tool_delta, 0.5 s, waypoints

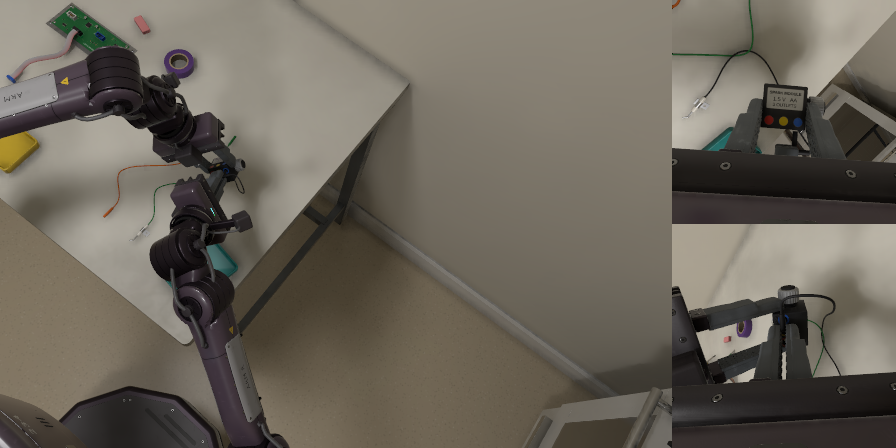R -98 980 446, 18 51 84, 42 73 -54, 4. L -101 993 485, 44 90 -2, 89 -44 9, 39. Camera 1123, 11 93 35, 99 -11 0

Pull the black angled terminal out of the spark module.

R500500478500500500496 L500500500500500500491
